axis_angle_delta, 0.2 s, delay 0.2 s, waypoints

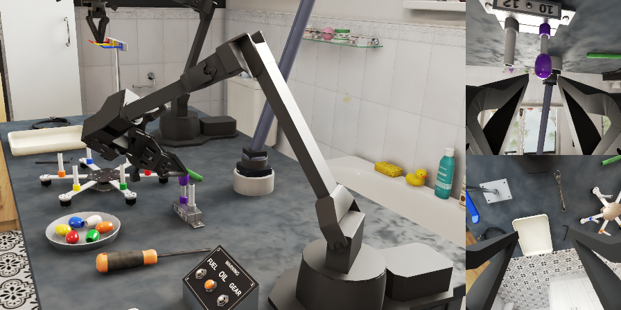R 300 -468 323, 0 3 -100, 0 100 3, 66. L 209 79 105, -84 -19 -51, 22 -98 1, 38. Camera 451 988 452, -35 -88 -32, -93 36 3

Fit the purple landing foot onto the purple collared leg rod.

right position: 0.0 0.0 0.0; rotation: 0.45 -0.81 -0.38 0.2
left position: 1.5 0.0 2.6; rotation: -0.59 -0.41 0.70 0.5
